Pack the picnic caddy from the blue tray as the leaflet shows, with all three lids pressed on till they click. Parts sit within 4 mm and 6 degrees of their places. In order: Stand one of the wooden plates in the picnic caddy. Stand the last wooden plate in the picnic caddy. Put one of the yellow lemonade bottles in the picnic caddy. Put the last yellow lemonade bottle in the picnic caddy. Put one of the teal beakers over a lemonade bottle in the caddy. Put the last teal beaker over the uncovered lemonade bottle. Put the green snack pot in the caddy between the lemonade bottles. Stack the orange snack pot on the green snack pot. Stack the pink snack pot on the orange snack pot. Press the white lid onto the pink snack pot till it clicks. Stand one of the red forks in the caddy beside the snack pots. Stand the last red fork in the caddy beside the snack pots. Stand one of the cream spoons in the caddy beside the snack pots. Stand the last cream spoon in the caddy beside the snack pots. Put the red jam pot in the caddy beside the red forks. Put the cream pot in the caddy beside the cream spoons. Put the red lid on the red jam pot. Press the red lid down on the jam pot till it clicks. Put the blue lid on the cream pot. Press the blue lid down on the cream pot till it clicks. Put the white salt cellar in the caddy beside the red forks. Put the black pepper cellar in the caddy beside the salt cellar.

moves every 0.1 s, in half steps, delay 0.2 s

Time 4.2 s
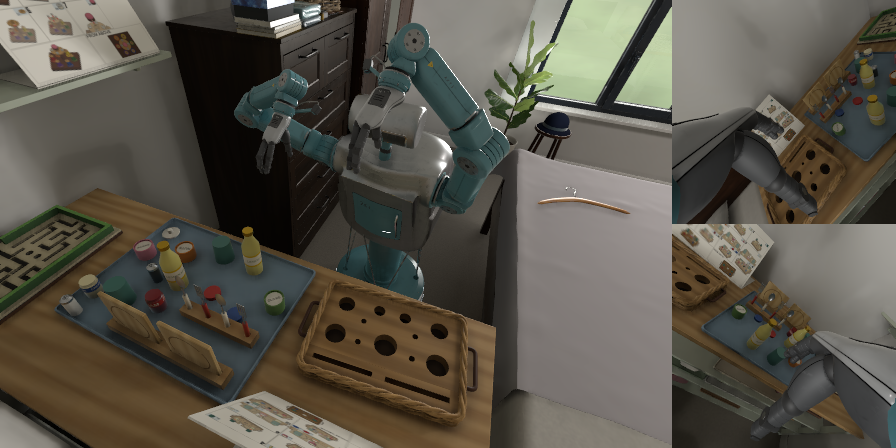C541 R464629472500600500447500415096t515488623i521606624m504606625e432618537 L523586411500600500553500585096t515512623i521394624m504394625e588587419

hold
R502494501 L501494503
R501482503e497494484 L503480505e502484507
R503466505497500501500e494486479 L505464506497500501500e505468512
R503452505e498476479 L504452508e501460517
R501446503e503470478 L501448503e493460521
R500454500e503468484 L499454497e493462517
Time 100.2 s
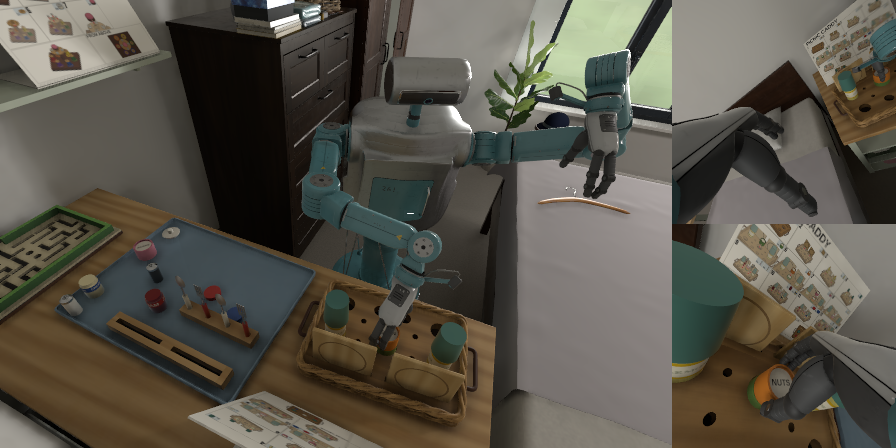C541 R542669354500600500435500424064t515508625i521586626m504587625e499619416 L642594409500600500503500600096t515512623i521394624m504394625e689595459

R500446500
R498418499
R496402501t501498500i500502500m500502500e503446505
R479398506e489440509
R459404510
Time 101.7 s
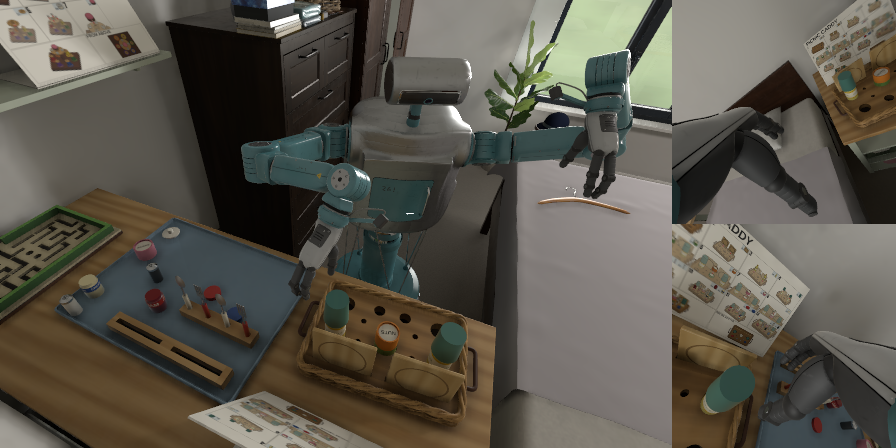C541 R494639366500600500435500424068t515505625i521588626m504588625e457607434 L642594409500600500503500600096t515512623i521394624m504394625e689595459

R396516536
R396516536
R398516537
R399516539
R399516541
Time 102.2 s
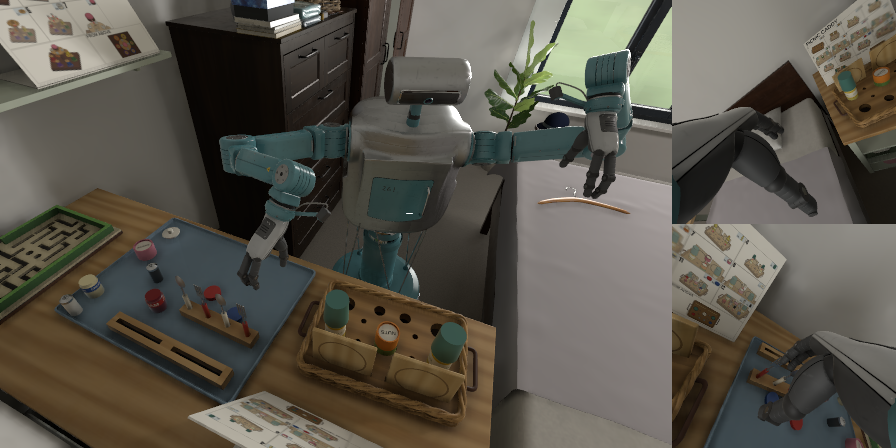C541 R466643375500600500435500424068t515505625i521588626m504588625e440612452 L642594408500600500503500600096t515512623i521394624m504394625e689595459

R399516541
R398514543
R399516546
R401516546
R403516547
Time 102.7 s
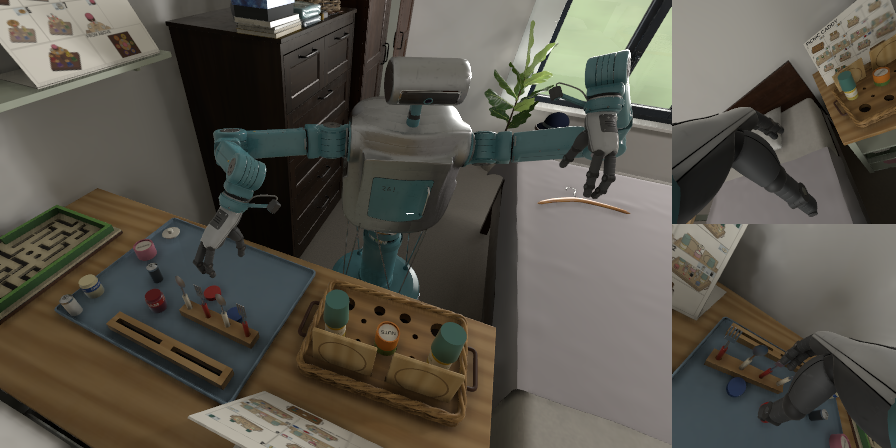C541 R438647387500600500435500424068t515505625i521588626m504588625e431617473 L642594409500600500503500600096t515512623i521394624m504394625e689595459

R403516549
R403516549
R404516551
R406516552
R405516554e499508542
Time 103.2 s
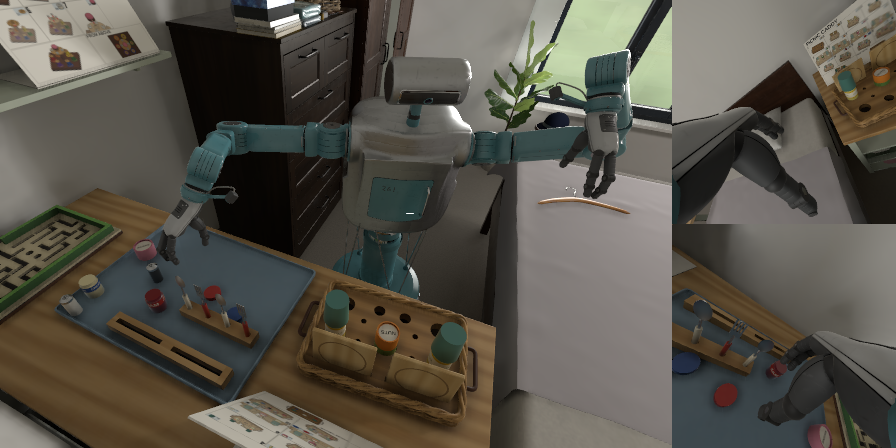C541 R412652399500600500435500424068t515505625i521588626m504588625e428619490 L642594409500600500503500600096t515512623i521394624m504394625e689595459

R405516554e500510534
R405516554e499510529
R407516556
R408520559
R411526556
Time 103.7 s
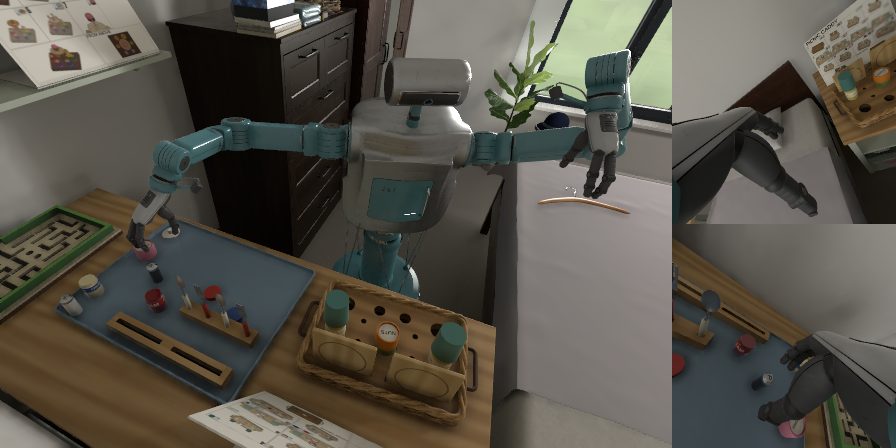C541 R386656414501600500435500424068t515505625i521588626m504588625e428621499 L642594409500600500503500600096t515512623i521394624m504394625e689595459

R417538549
R430550543
R453554529
R476548516
R489530507
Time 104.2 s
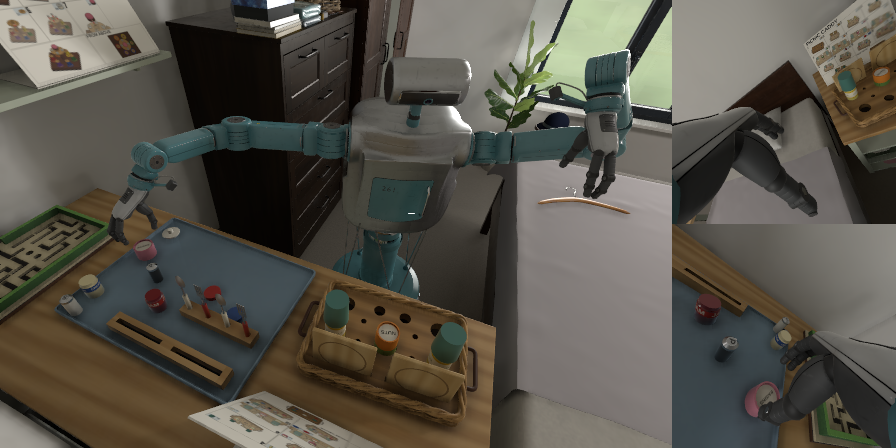C541 R366667426501600500435500424068t515505625i521588626m504588625e429621499 L642594409500600500503500600096t515512623i521394624m504394625e689595459

hold
hold
hold
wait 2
R503500499
hold
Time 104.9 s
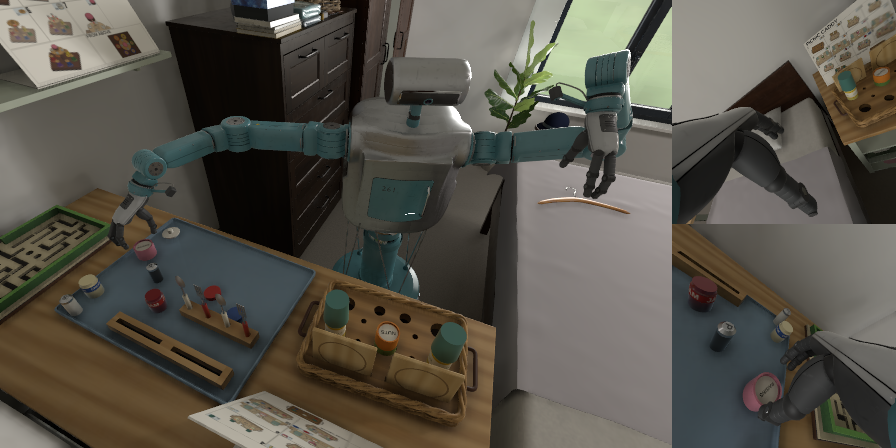C541 R365671427500600500435500424068t515505625i521588626m504588625e429621499 L642594409500600500503500600096t515512623i521394624m504394625e689595459

hold
hold
R499520502t500505500i500495500m501494500
R499540502t500510500i500489500m501489500
R499546502t500504500i500498500m500499500
R500538500t500515498i500491499m500496499
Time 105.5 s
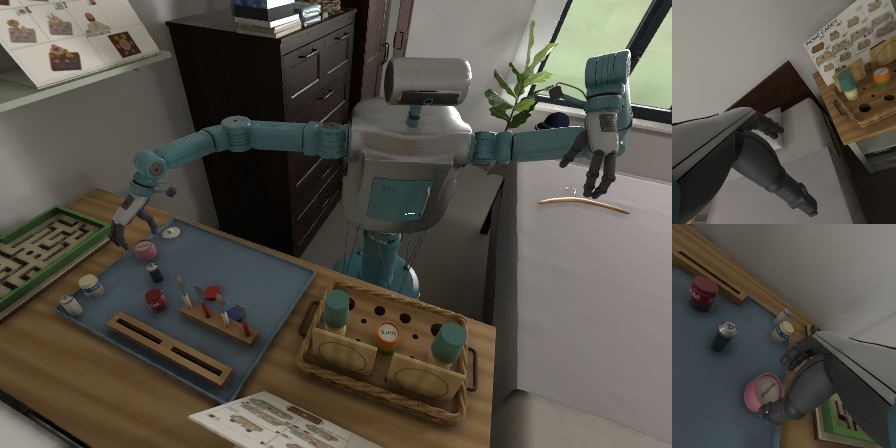C541 R365673427500600500435500424063t515507625i521586626m504585625e429622499 L642594409500600500503500600096t515512623i521394624m504394625e689595459

R500522500t500502500i500496500m500497500
R500508500t500499500
Rt500510499i500493499m500498500
Rt501524496i499486498m500495499
R502498501t502529493i499483497m500493498
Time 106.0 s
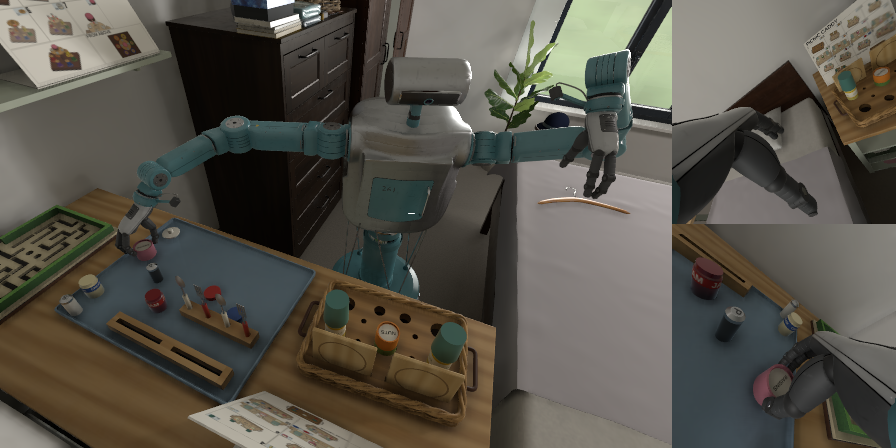C541 R365680427500600500435500424050t515514624i521579626m504579625e428622498 L642594409500600500503500600096t515512623i521394624m504394625e689595459

R502482501t502523495i499486498m500495499
R506464495t502520496m500493499
R521444486t501514498i499489498m500494499
R542434473t501510499i500491499m500496500e498502512
R563438461t500507499i500493499e501504509
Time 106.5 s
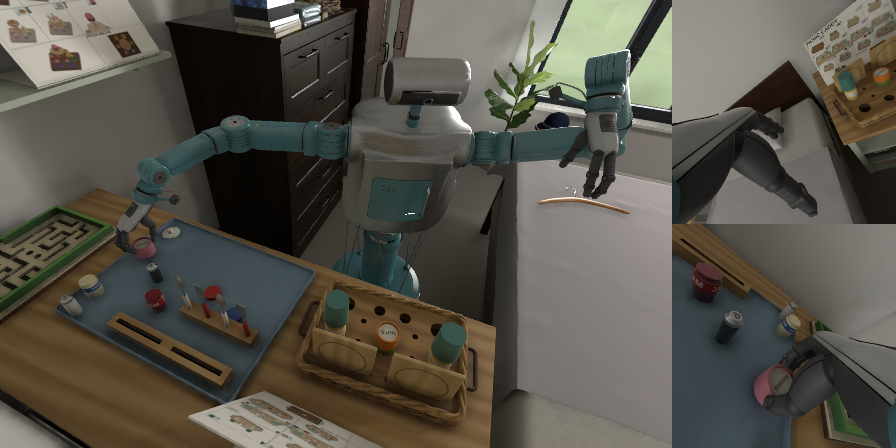C541 R366675426500600500435500424047t515517624i521578625m504580625e429621500 L642594409500600500503500600096t515512623i521394624m504394625e689595459

R579450449t500506500i500495500m501498500
R589462444t500505500i499496500
R594470442t500504500i499497500m500499500
R594474442
R594474442t501504499
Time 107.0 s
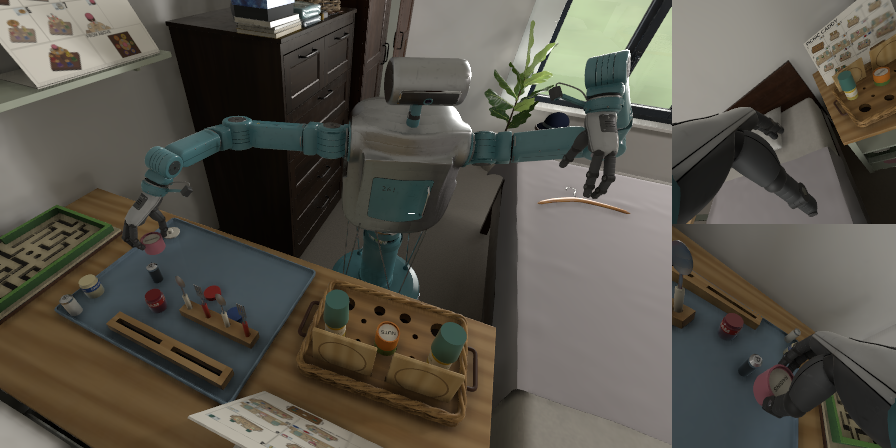C541 R386661415500600500435500424049t515515625i521578626m504579626e429621500 L642594408500600501502499600096t515512623i521394624m504394625e689595459

R595474444t501505499
R597474447t501506499
R597474447t500509499i500495499m501498499
R596474449t500510499i500494499m501497499
R598476449
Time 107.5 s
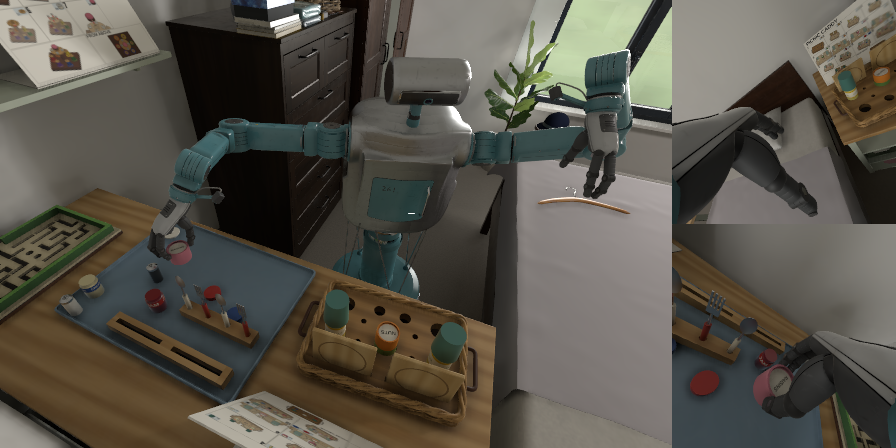C541 R412654400500600500435500424049t515515624i521578626m504580626e428619489 L642594409500600500502500600096t515512623i521394624m504394625e689595459

R598474449i500494499
R597474451t501510499e512484430
R599474454e516478430
R600474456t501509499
R600474456
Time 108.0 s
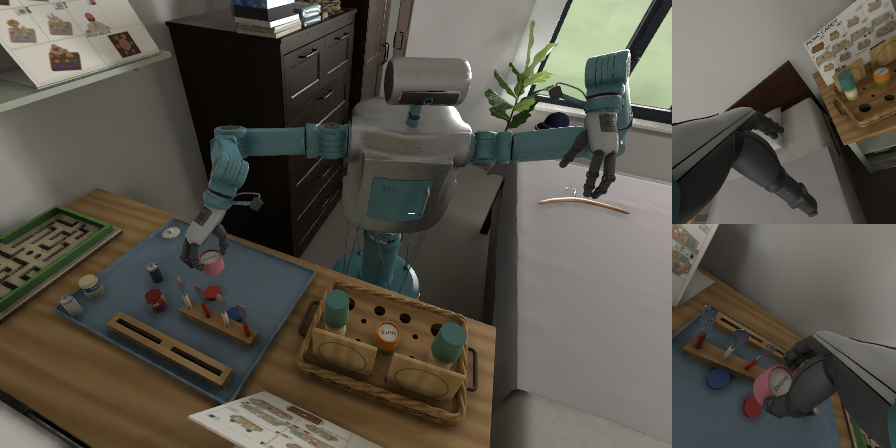C541 R438647386500600500435500424048t515516624i522578625m504579625e431616471 L642594408500600500503500600096t515512623i521394624m504394625e689595459

R600474456
R602474457
R603474459e550472421
R603474461e555470427
R604472464
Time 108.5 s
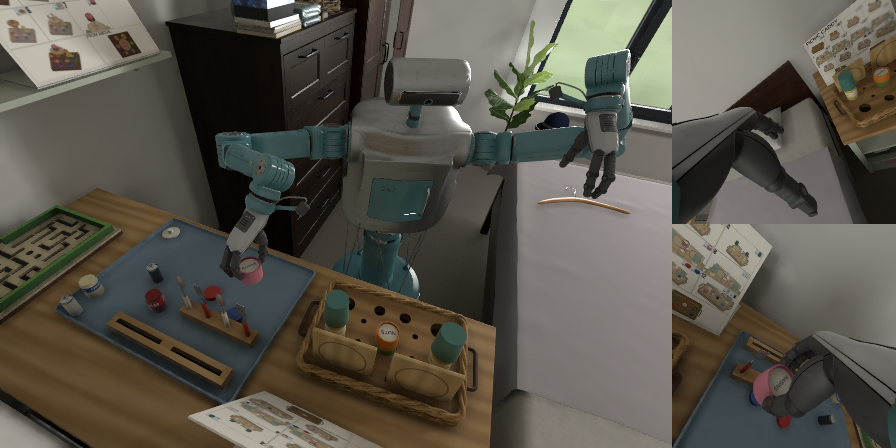C541 R466640375500600500435500424048t515516624i522578625m504579625e442610450 L642594409500600500502500600096t515512623i521394624m504394625e689595459

R604474464
R603474466
R603474467
R605474468e583470449
R606474469e590466455
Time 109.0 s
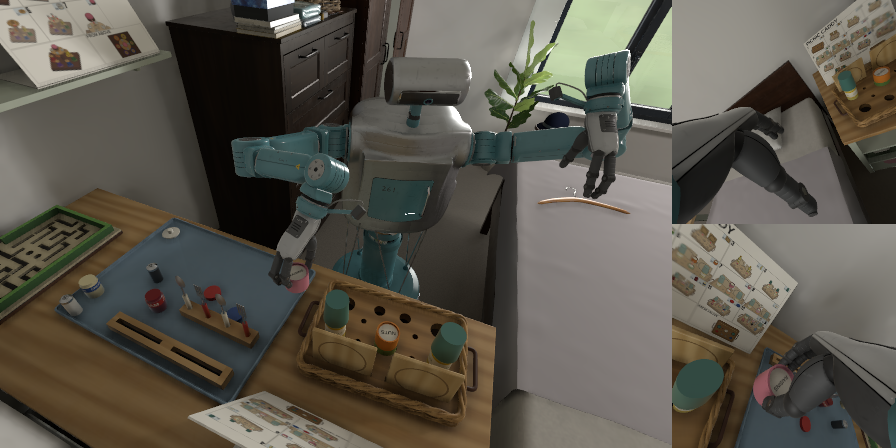C541 R494633366500600500435500424048t515516624i522578625m504579625e461604432 L642594408500600500502500600096t515512623i521394624m504394625e689595459

R608476471e593462464
R607482473e598468470
R605494472e601484471
R603512472e600500475
R589546476
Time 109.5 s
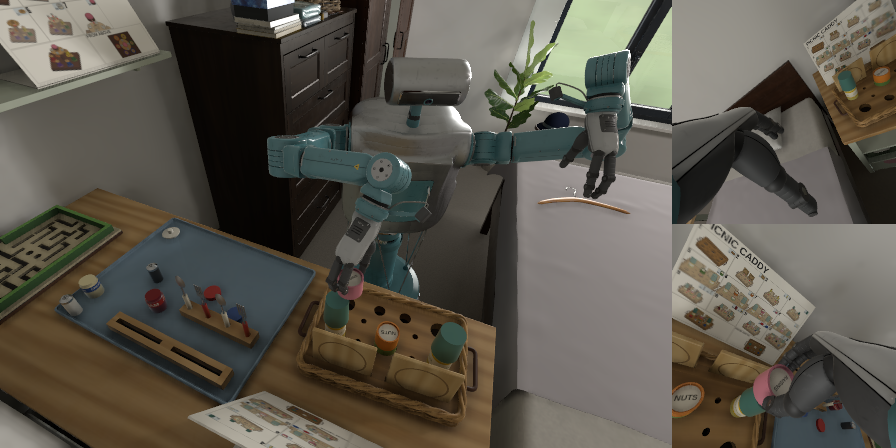C541 R523627358500600500435500424048t515516624i522578625m504579625e487596422 L642594408500600500503500600096t515512623i521394624m504394625e689594459

R571570481
R543588489
R518592495
R504580499
R500558500
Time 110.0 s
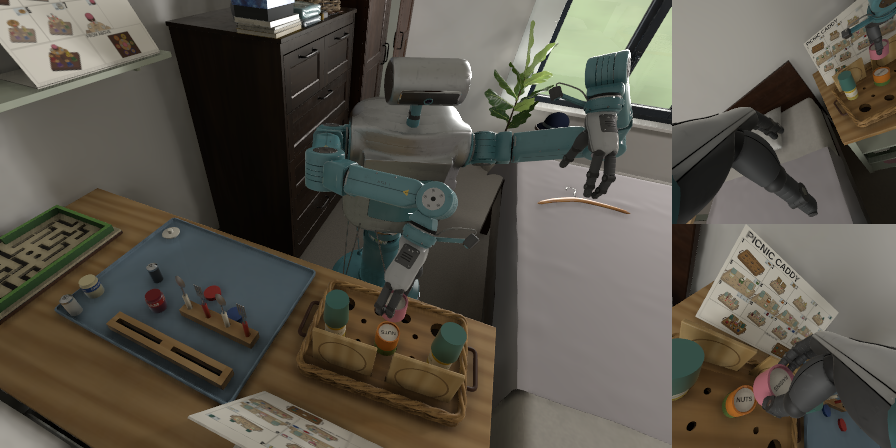C541 R541644353500600500435500424048t516516624i522578625m504579625e501605418 L642594409500600500503500600096t515512623i521394624m504394625e689595459

R500530500e496510499
R499510502
hold
hold
R501502504491500508500
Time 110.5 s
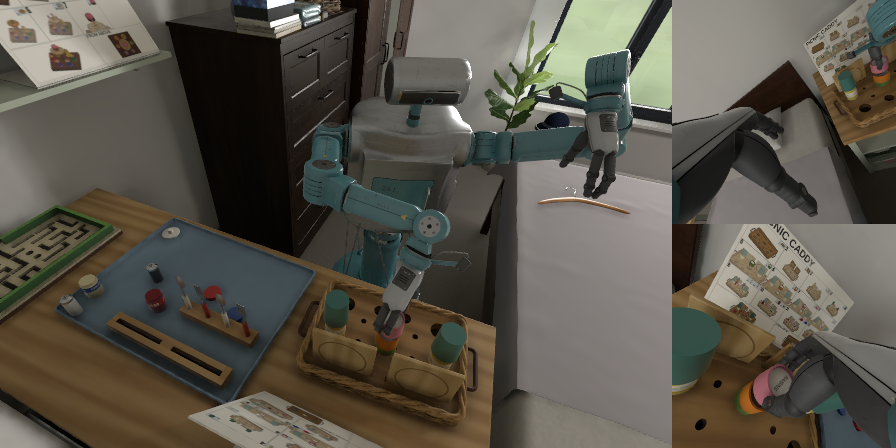C541 R542654353500600500435500424048t515516624i522578625m504579625e499609417 L642594409500600500503500600096t515512623i521394624m504394625e689595459

R503506509483500515500
R505508510480500517500
R506510508483500514500
R505510504491500510500
R503510503
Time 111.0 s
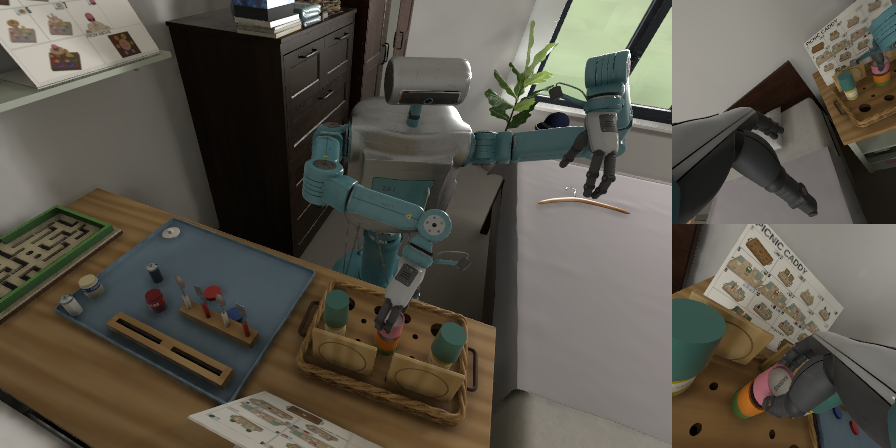C541 R542656354490599488436485425048t515516624i522578625m504579625e500609417 L642594409500600500503500600096t515512623i521394624m504394625e689595459

R503506505
R505502506503500499500
R500502500509500492500
R494502494517500485500
R490504491520500483500
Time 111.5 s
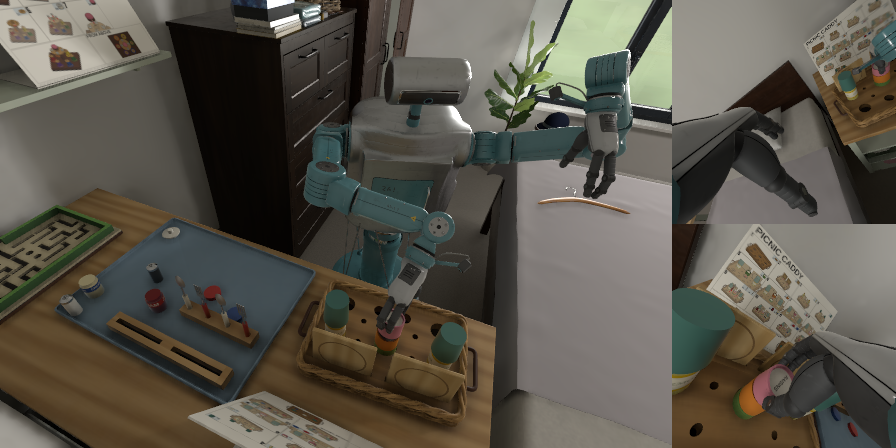C541 R543657356488598487436482425048t515516624i522578625m504579625e501610417 L642594409500600500503500600096t515512623i521394624m504394625e689595459

R493504489516500484500
R494504492509500490500
R495504494
hold
R500502500
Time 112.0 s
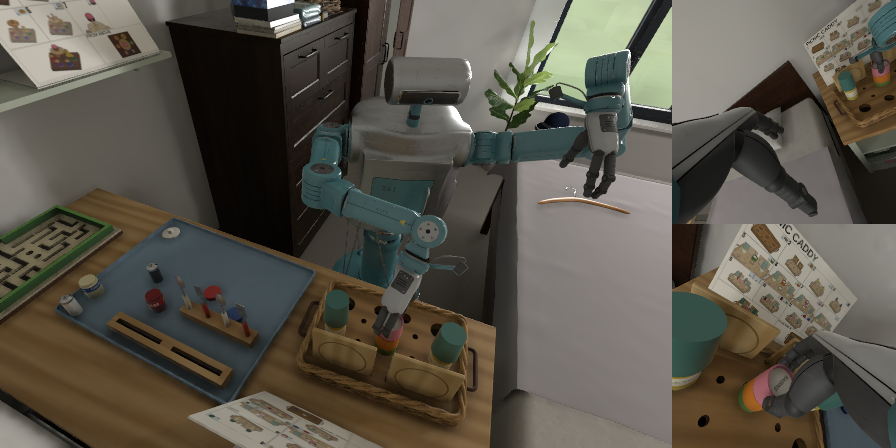C541 R541659354500600500435500424048t516516624i522578625m504579625e499612417 L642594409500600500503500600096t515512623i521394624m504394625e689595459

hold
hold
R500500500t501507499i499496500m500498499
R500498500t500502500i500499500m500499500
Rt500499500i500501500m500501500
Rt500499500i500501500m500501500
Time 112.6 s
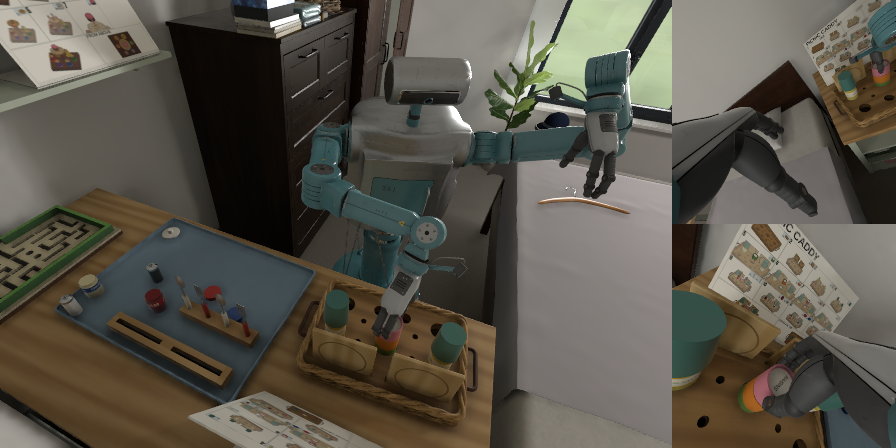C541 R541659354500600500435500424049t516515624i521579625m504580625e499612417 L642594408500600500503500600096t515512623i521394624m504394625e689595459

Rt500498500i500502500m500502500
Rt500498500i500502500m500503500
Rt500494500i500505500m500506500
Rt500494500i500506500
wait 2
R500474500
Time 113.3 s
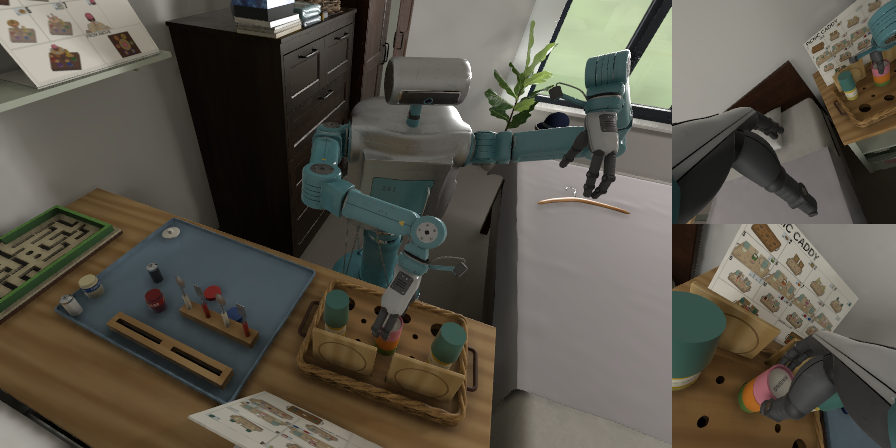C541 R541659354500600500435500424062t515509624i522585625m504586625e499612417 L642594409500600500503500600096t515512623i521394624m504394625e689595459

R496444501t500503500i499497500m500497500e498466506
R479424508t500509500i499491500m500492500e482454509
R457420518t500512500i500488500m500488500e460456513
R433436527t500511500i500488500m500488500e433464519
R413458535500502500500t500503500i500498500m500499500
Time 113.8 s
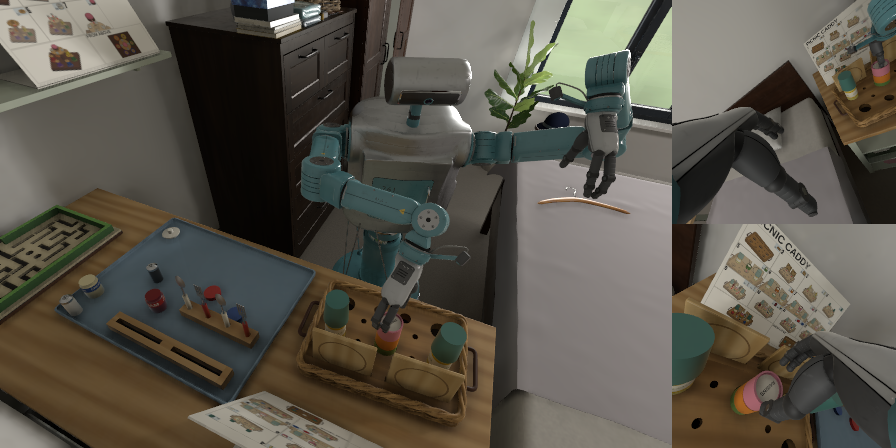C541 R538647355500600500435500424053t516513625i521581625m504581625e495604419 L642594409500600500503500600096t515512623i521394624m504394625e689595459

R401478540t501516497i500490498m500496499
R399492541502502501500t500502500i500498500m500497500
R401504542502502501500t500506499i500495500m500496500
R401508542t501517495i500487497m500492498
R400508544502502501500t499497500i500501500m500499500e415506555
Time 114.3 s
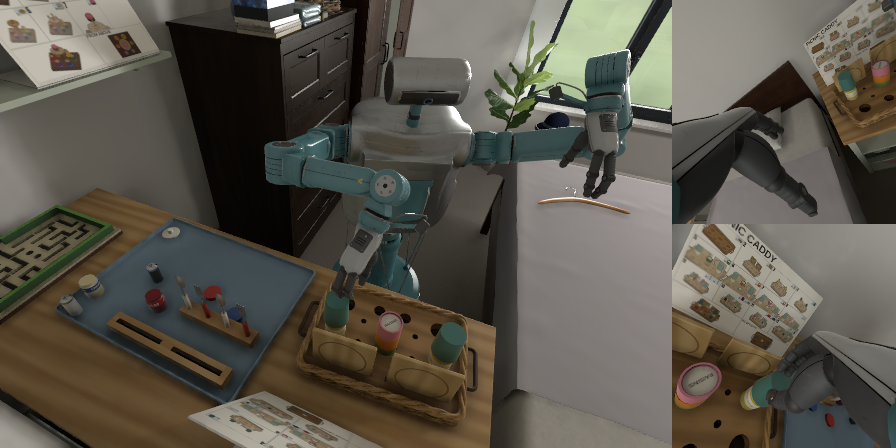C541 R514638364500600499434500425030t516526624i521569625m504572625e469602427 L642594409500600500503500600096t515512623i521394624m504394625e689595459

R400508544
R401508546502502501500t499488503
R401508546500504500500
R401508546
R403508549502502501500
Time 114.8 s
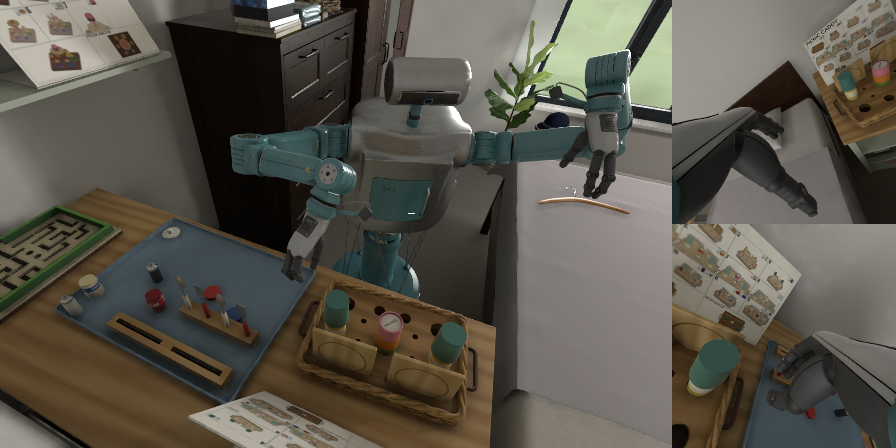C541 R487641376500600500433500426032t515523624i521570625m504570625e447606444 L642594409500600500503500600096t515512623i521394624m504394625e689595459

R404510551502504501500
R406510552e454520586
R405508554500502500500e461518590
R405508554500502500500
R407508556
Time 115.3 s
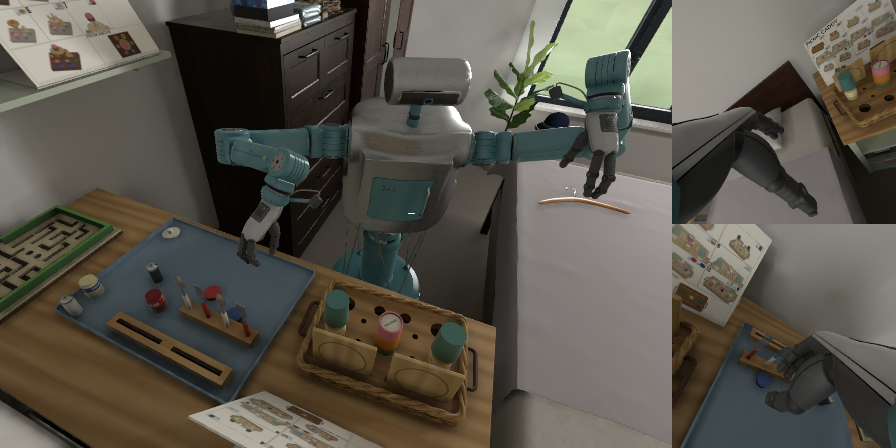C541 R461643390500600500431500428033t515522625i521570625m504570625e433612467 L642594408500600500503500600096t515512623i521394624m504394625e689595459

R409508557502504501500
R408508559
R408508559500504500500
R409510561
R411508562499502502500e502526574
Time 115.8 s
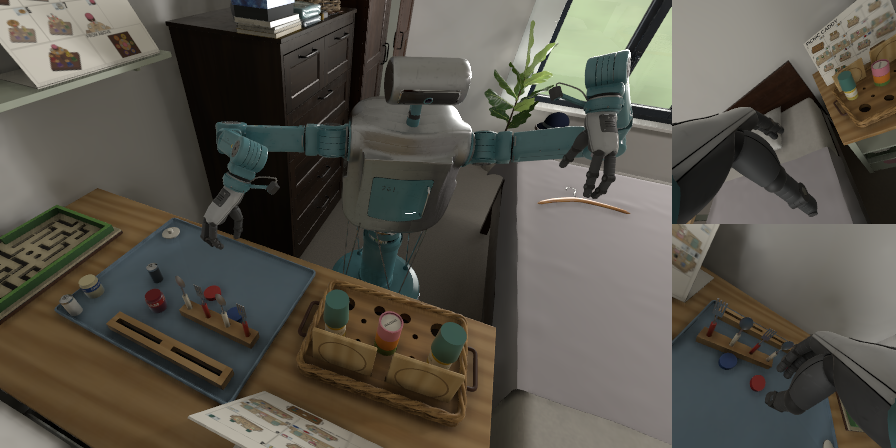C541 R435645405500600500429500429033t515522625i521570625m504570625e428619490 L642594408500600500503500600096t515512623i521394624m504394625e689595459

R411508562e508528568
R412508565500502500500e510526560
R414508567500504500500e513522559
R414508567e515518553
R414510567e515516547
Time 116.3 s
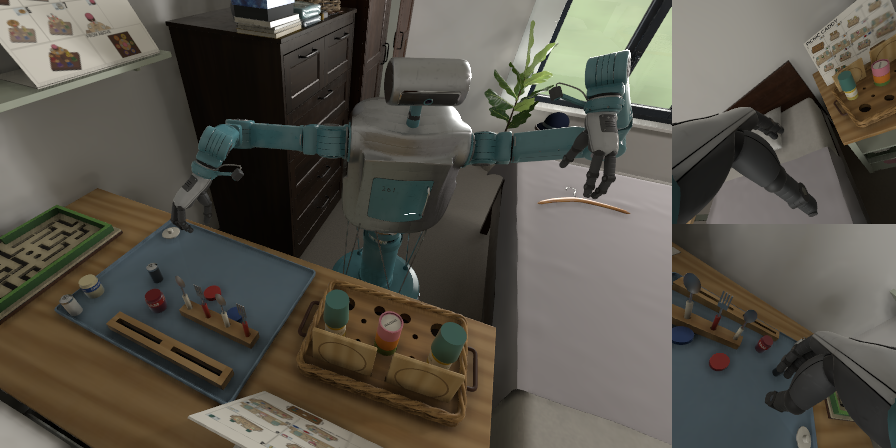C541 R411648422500600500428500431033t515522625i521570625m504570625e430626509 L642594408500600500503500600096t515512623i521394624m504394625e689595459

R416514568502502501500e515516540
R418520566e512514529
R420528567500502500500
R426546562
R434562555499502502500
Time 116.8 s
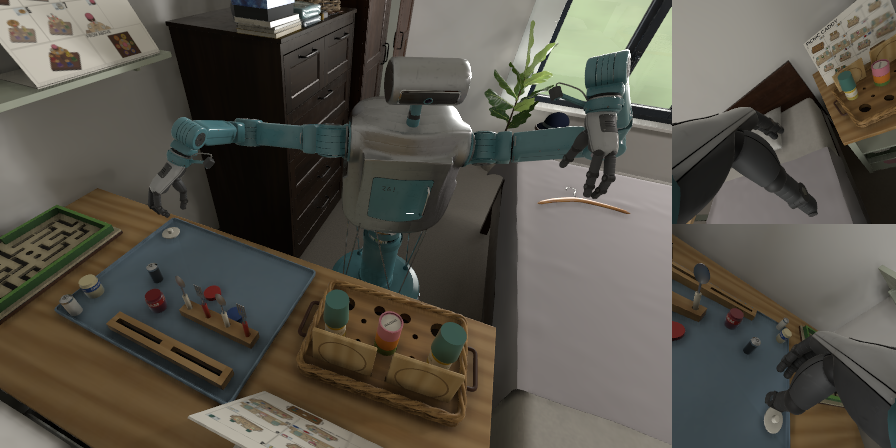C541 R388652440501600500427501432033t515522625i521570625m504570625e434630519 L642594409500600500502500600096t515512623i521394624m504394625e689595459

R452576539
R469584526e508522513 Le500500500
R483576514e508524507
R494560505
R499532502
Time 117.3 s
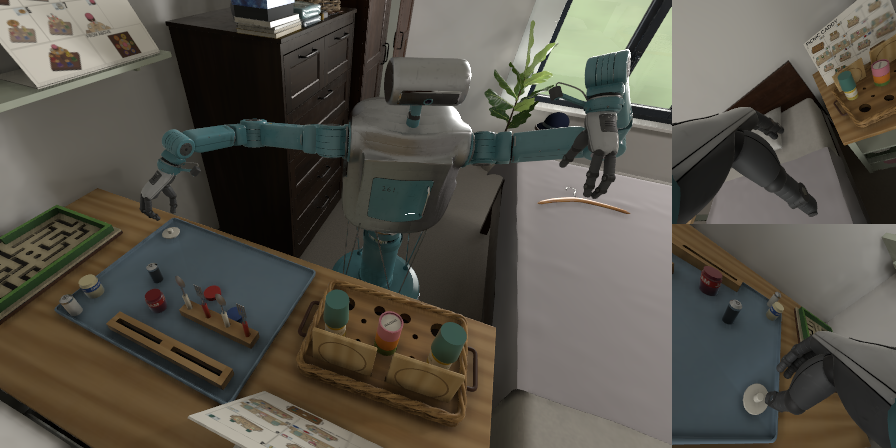C541 R375670451500600500426500433033t515522625i521570625m504570625e437634524 L642594409500600500503500600096t515512623i521394624m504394625e689595459

R500510500
hold
R500500500
hold
hold
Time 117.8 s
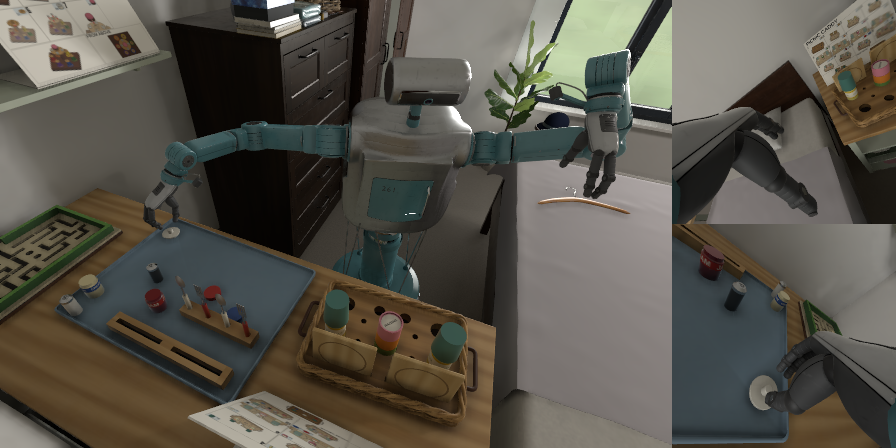C541 R374676451500600500426500433033t515522625i521570625m504570625e437635524 L642594409500600500503500600096t515512623i521394624m504394625e689595459

hold
R499498502
hold
R500500500
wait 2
R499518502t500507500i500496500m500496500
R501536503
R499540502t500506500i500496500m500496500
R500532500t500505500i500496500m500496500
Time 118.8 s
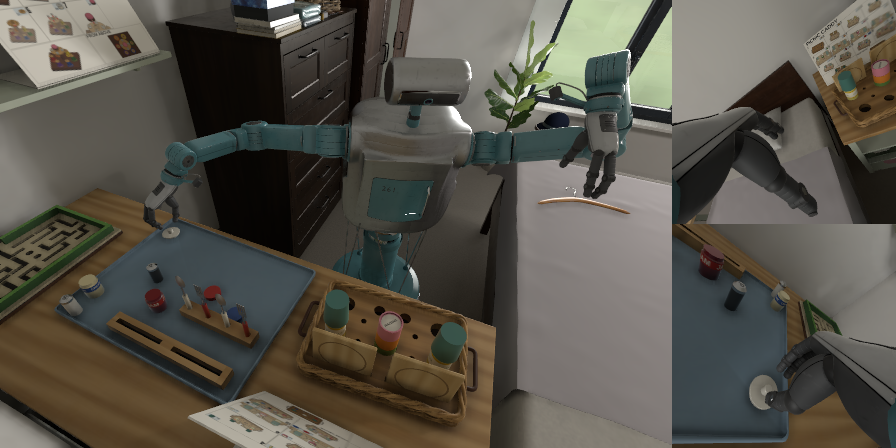C541 R374679452500600500426500433028t515526625i521568625m504568625e437636524 L642594409500600500503500600096t515512623i521394624m504394625e689595459

R500518500t500504500i500496500m500496500
Rt500505500i500496500m500496500
Rt500505500i500496500m500496500
Rt500505500i500496500m500496500
Ri500496500m500496500
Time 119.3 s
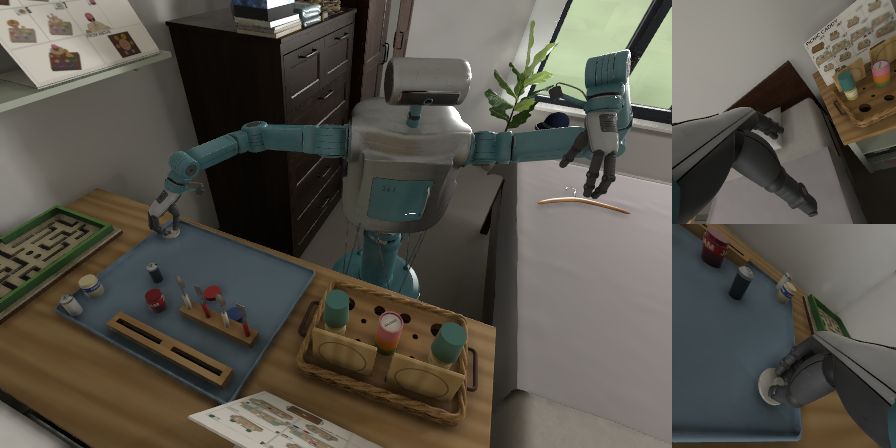C541 R374684452500600500426500433014t515533625i521562625m504562625e437636525 L642594409500600500503500600096t515512623i521394624m504394625e689595459

Rt500500499i500499500m500498500
Rt500506498i500498499m500499499
Rt501512496i500494498m500498499
R500498500t501516495i499492497m500497498
R500482500m500496498
